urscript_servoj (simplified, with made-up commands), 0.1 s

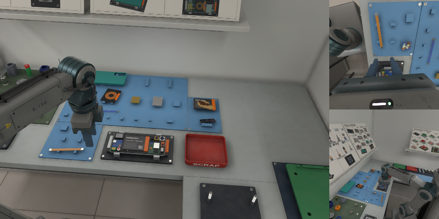R joints 64 -25 30 116 12 87 -122, 303 -79 58, 0 0 -100, 99 -10 0, 35. Torso joints 159. Base. Camera -253 -221 666, 73 -9 -67, -10 -99 3
servoj([1.1190, -0.4423, 0.5183, 2.0165, 0.2176, 1.5156, -2.1253])
rq_move(175)
set_torso([0.159])
set_base([0.000, 0.000, 0.0000])

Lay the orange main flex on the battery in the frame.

servoj([1.2465, -0.4812, 0.5880, 2.0166, 0.2634, 1.5352, -2.1921])
set_base([0.000, 0.000, 0.0001])
